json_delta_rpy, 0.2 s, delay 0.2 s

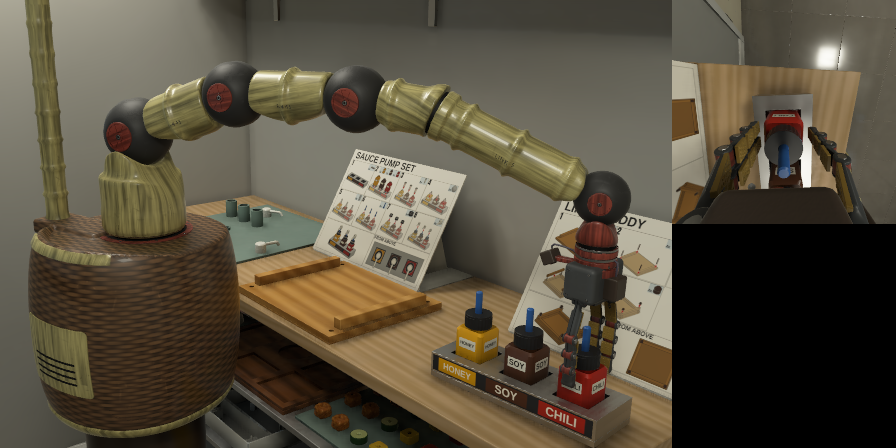R 215 -815 101, 0 1 -100, -98 21 0, 76. Base. Camera -937 -1148 664, 78 56 -28, 58 -82 0

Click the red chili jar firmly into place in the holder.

{"arm": {"position": {"x": -0.2, "y": -0.2, "z": -1.6}}}
